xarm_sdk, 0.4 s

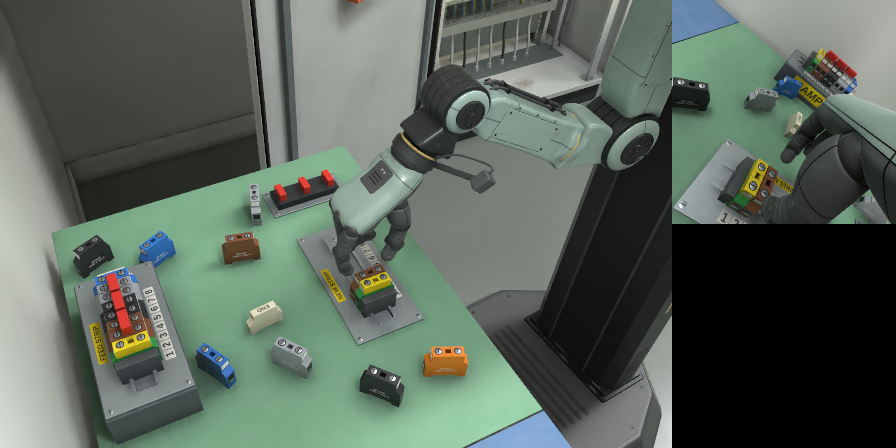R 524 -26 86, 1 -1 -100, 100 -7 1, 29, tips 19 23 149, 20 89 150, 8 54 76, -13 52 68. Base. Camera 867 487 794, -34 -61 -72, -87 49 0
arm.set_servo_cartesian([523.9, -25.9, 86.1, 179.5, 0.4, 86.1])
arm.set_gripper_position(212)
arm.move_thumb(18.7, 23.5, 148.6)
arm.move_index(19.5, 88.5, 149.8)
arm.move_middle(8.2, 54.2, 76.0)
arm.move_ring(-13.3, 51.5, 67.8)
base.move(0.0, 0.0, 0.0)

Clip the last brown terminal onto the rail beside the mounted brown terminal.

arm.set_servo_cartesian([572.3, -83.9, 92.5, 180.0, 0.2, 81.1])
arm.set_gripper_position(281)
arm.move_thumb(19.7, 17.1, 148.2)
arm.move_index(19.5, 94.5, 149.7)
arm.move_middle(8.2, 52.5, 88.3)
arm.move_ring(-13.2, 48.5, 78.9)
